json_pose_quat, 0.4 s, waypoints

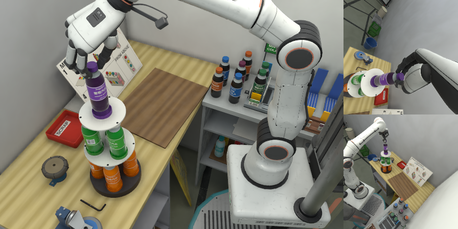R 615 -10 554, 25 -22 -94, 72 69 3, 21, tips 21 45 176, 34 87 178, 9 88 178, -14 60 80, -31 59 72. Camera 360 670 1125, 4 -67 -74, -100 -6 0
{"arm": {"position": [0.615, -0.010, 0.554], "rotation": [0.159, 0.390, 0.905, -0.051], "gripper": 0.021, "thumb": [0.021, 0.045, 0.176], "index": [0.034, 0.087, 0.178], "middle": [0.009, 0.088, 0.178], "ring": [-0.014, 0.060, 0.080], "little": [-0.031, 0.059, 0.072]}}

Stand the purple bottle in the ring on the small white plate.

{"arm": {"position": [0.615, -0.012, 0.548], "gripper": 0.007, "thumb": [0.024, 0.069, 0.168], "index": [0.032, 0.075, 0.174], "middle": [0.008, 0.076, 0.172]}}
